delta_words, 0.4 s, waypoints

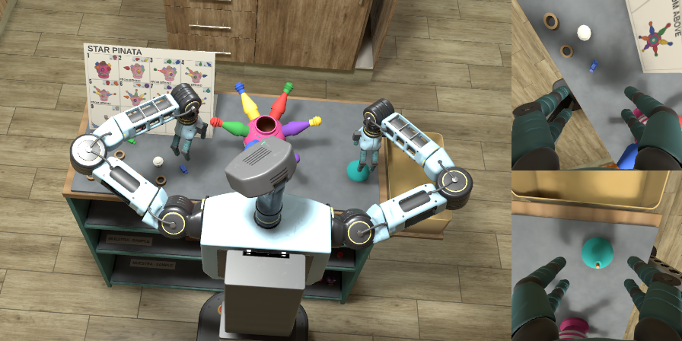R 407 1582 1040, 0 100 0, 3 0 -100, 84, tips 19 -50 131, 19 50 131, -19 49 131, -19 -50 131. L -140 1528 1032, 0 100 0, 47 0 88, 75, tips 19 45 131, 19 -46 131, -19 -45 131, -19 45 131. Base. Camera 2566, 3 85 52, 100 -4 0

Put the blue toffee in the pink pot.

R right 0t500500500i500501499m500500500r500500500 L left 21 down 104 near 7 cw 25 close 1t500501500i500500500m500500500r500500500 B500500500
